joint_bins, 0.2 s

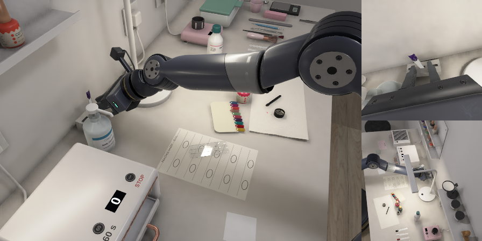R joints -36 69 41 41 22 -45, 680 525 56, 48 66 -58, 78 -63 -6, 30. Torso joints 365. Camera 81 551 551, 65 -28 -70, -40 -92 0

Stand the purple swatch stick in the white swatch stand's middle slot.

129 121 139 135 126 120 71 128
